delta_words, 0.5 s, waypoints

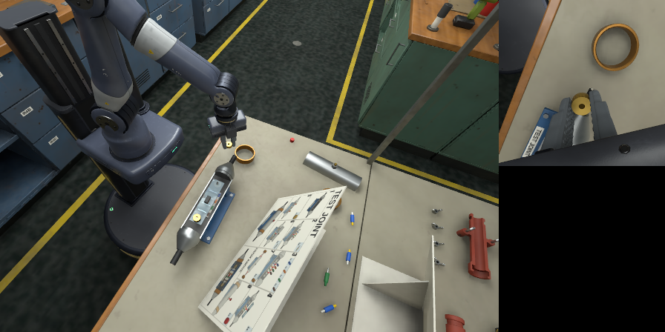R -19 649 525, 6 100 -1, 93 -5 36, 21. Base. Camera 785, 7 83 56, 100 -8 0

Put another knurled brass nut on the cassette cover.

R left 30 down 3 near 111 tipnear 1 ccw 20 tipleft 2 close 6 B500500500
